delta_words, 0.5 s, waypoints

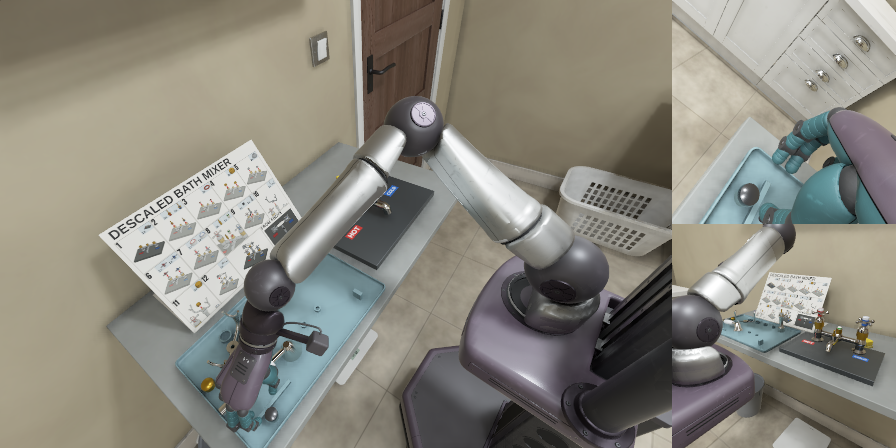R -180 594 161, 0 100 0, -52 0 -85, 36, tips 15 21 124, 23 72 125, 6 72 125, -10 40 66, -22 39 59. Base. Camera 1504, -6 71 71, 100 9 0

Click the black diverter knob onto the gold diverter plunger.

R down 64 near 1 tipaway 0 open 1t500500500m501500500r500500500l500500500 B500500500
